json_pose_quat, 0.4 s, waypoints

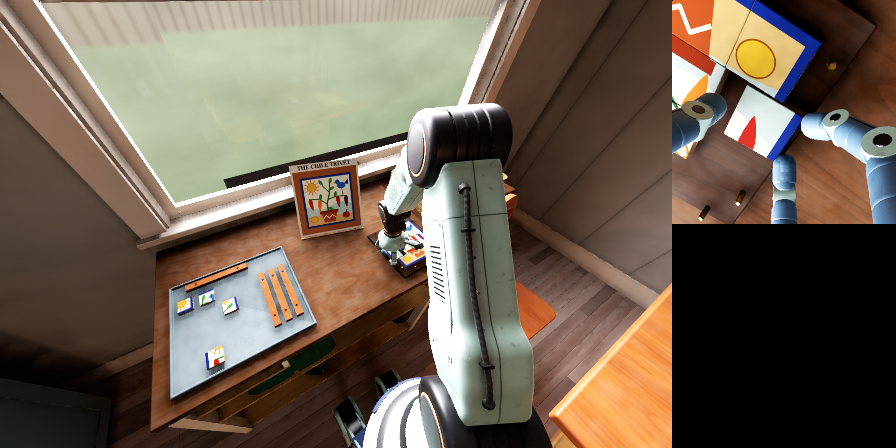R 386 -246 35, 0 -18 -98, -3 98 -18, 50, tips 0 -53 147, 20 11 147, -20 12 147. Base. Camera 45 173 717, 61 -33 -72, -48 -88 0
{"arm": {"position": [0.386, -0.246, 0.035], "rotation": [0.000, -0.017, 0.996, -0.089], "gripper": 0.050, "thumb": [0.000, -0.053, 0.147], "index": [0.020, 0.011, 0.147], "middle": [-0.020, 0.012, 0.147]}, "base": [0.000, 0.000, 0.000]}

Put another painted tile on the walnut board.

{"arm": {"position": [0.385, -0.262, 0.035], "rotation": [0.000, -0.017, 0.993, -0.113], "index": [0.020, 0.011, 0.146], "middle": [-0.019, 0.012, 0.146]}}
